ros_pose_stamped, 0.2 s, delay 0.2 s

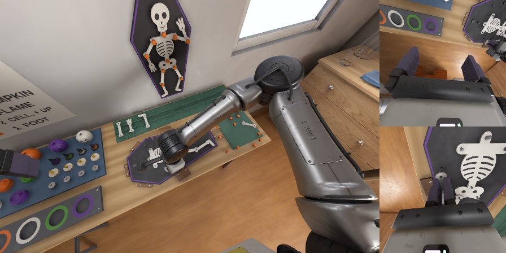R 355 15 63, -5 19 -98, 97 26 0, 9. L 372 319 320, 0 0 -100, 9 -100 0, 94. Camera 222 -21 584, 46 -16 -87, -32 -95 0
right_pose: {position: {x: 0.3552, y: 0.0152, z: 0.0625}, orientation: {x: -0.606, y: -0.790, z: -0.060, w: 0.077}}
right_gripper: {position: 0.0087}
left_pose: {position: {x: 0.3720, y: 0.3195, z: 0.3198}, orientation: {x: 0.999, y: 0.045, z: 0.001, w: 0.000}}
left_gripper: {position: 0.0940}

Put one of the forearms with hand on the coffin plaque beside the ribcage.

right_pose: {position: {x: 0.3552, y: 0.0172, z: 0.0588}, orientation: {x: -0.604, y: -0.791, z: -0.058, w: 0.076}}
right_gripper: {position: 0.0000}
left_pose: {position: {x: 0.3718, y: 0.3192, z: 0.3195}, orientation: {x: 0.999, y: 0.046, z: 0.001, w: 0.001}}
